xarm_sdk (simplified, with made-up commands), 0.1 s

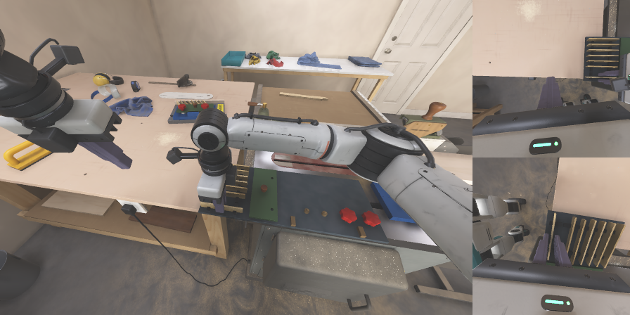R 388 45 957, -1 0 -100, 99 -16 -1, 15. L 408 260 1113, 31 0 -95, 0 -100 0, 0. Base. Head 0 44. Camera 152 0 1376, 72 0 -69, 0 -100 0
right.set_servo_cartesian([387.8, 44.6, 956.9, -179.7, 0.0, 80.6])
right.set_gripper_position(102)
left.set_servo_cartesian([407.9, 260.1, 1113.4, 179.8, -18.0, 0.3])
left.set_gripper_position(0)
base.move(0.0, 0.0, 0.0)
head.move(0.0, 44.0)

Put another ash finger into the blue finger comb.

right.set_servo_cartesian([387.8, 44.6, 957.0, -179.7, 0.0, 80.6])
right.set_gripper_position(3)
left.set_servo_cartesian([407.8, 260.3, 1113.3, 179.8, -18.0, 0.3])
left.set_gripper_position(2)
base.move(-0.1, 0.0, 0.0)
head.move(0.1, 43.9)
